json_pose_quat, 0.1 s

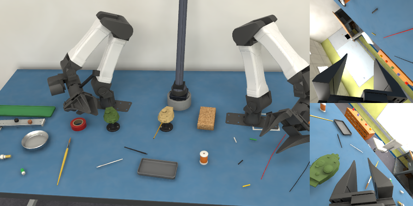R 249 -274 117, 76 54 -37, 61 -39 69, 34. L 293 352 115, 81 -48 -32, 17 73 -66, 75. Camera 1135 231 897, -76 -23 -61, -24 97 -6
{"right": {"position": [0.249, -0.274, 0.117], "rotation": [0.058, 0.618, 0.548, 0.560], "gripper": 0.034}, "left": {"position": [0.293, 0.352, 0.115], "rotation": [0.463, -0.095, 0.808, -0.353], "gripper": 0.075}}

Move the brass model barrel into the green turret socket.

{"right": {"position": [0.244, -0.256, 0.115], "rotation": [0.061, 0.584, 0.601, 0.542], "gripper": 0.035}}
